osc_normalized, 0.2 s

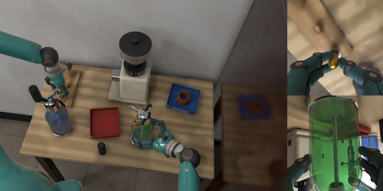R 513 91 100, -10 92 -38, -99 -11 -1, 82, tips 0 -50 146, 12 50 147, -12 48 147. L 360 453 77, 0 0 -100, 9 -100 0, 6, tips 0 12 145, 12 -12 147, -12 -10 146. Base. Camera 165 -258 1142, 37 38 -85, 76 -64 4

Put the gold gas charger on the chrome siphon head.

[0.000, 0.002, -0.006, 0.000, 0.000, 0.000, -0.06, 0.000, 0.000, 0.000, 0.000, 0.000, 0.000, 0.000, 0.000, 0.000, 0.002, -0.002, 0.159, 0.000, 0.000, 0.000, 1.00, 0.000, 0.000, 0.000, 0.000, 0.000, 0.000, 0.000, 0.000, 0.000, 0.000, 0.000, 0.000]
